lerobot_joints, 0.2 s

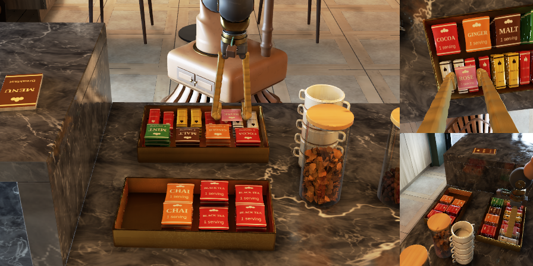R joints -46 27 114 0 38 1, 534 535 65, 0 0 -100, 71 -70 0, 61. Camera 1630 1505 855, -61 -61 -51, -71 71 0
{"j1.pos": -46.2, "j2.pos": 27.2, "j3.pos": 114.5, "j4.pos": -0.2, "j5.pos": 38.2, "j6.pos": 1.0, "grip.pos": 43}

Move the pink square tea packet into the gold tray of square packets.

{"j1.pos": -46.2, "j2.pos": 27.3, "j3.pos": 114.5, "j4.pos": -0.2, "j5.pos": 38.2, "j6.pos": 1.0, "grip.pos": 41}
